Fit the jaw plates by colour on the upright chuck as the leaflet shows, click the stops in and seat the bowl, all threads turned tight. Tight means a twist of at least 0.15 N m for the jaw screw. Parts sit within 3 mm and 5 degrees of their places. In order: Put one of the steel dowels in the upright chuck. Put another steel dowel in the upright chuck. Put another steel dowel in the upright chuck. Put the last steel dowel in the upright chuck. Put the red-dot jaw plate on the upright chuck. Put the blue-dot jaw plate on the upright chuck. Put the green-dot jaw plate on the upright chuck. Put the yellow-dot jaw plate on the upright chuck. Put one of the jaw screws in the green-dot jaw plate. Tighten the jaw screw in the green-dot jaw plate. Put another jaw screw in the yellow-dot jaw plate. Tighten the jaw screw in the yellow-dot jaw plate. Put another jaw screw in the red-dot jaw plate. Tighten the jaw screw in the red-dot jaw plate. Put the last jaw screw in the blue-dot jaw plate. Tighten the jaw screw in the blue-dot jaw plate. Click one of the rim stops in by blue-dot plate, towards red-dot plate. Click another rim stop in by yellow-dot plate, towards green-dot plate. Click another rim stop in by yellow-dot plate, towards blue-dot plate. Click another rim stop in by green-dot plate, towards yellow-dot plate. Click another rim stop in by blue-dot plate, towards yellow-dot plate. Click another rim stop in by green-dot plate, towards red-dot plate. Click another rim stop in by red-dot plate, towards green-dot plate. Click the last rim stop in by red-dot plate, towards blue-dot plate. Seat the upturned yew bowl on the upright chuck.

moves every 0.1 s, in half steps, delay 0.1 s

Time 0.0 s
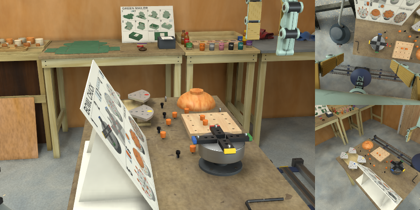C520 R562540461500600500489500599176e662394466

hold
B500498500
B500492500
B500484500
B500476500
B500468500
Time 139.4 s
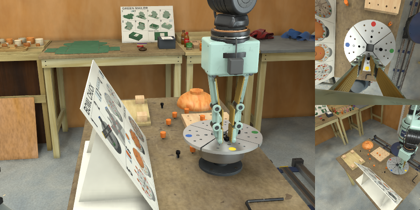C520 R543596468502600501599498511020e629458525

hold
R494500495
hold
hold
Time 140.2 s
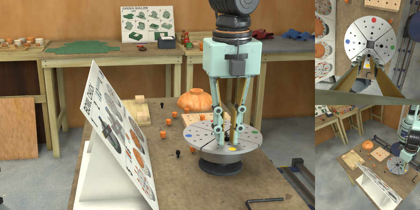C520 R543597465501600501599499510020e629459523

R520500505
R519500515
R507500527
R503500537
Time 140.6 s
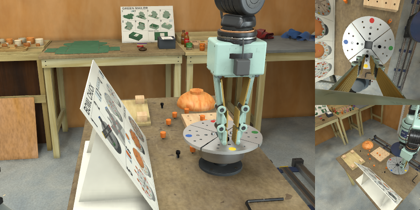C520 R545597467499600500599501511020e632456524

R501500536
R490500522
R479500508
R480500487
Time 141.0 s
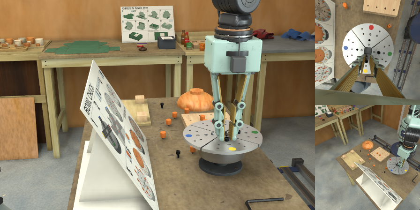C520 R544597472499600500599501511018e631454528

R493500473
R497500463
R499502464
R511500476
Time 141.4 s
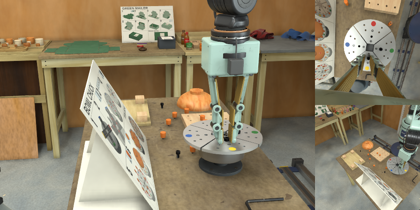C520 R543597468502600501599498511020e629458525

R521500492
R520500513
R507500527
R503500537
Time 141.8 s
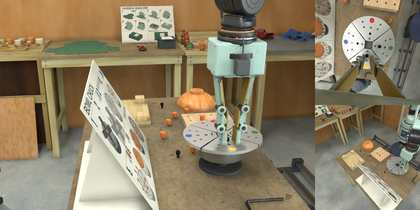C520 R545597467499600500599501511020e632456524

R501500536
R489500524
R479500508
R480500487
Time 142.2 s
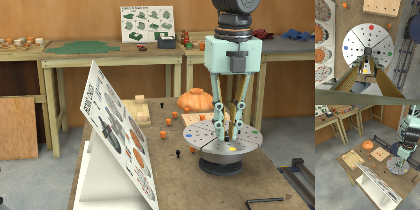C520 R544597472499600500599501511018e631454528

R493500473
R497500463
R499500462
R511500476
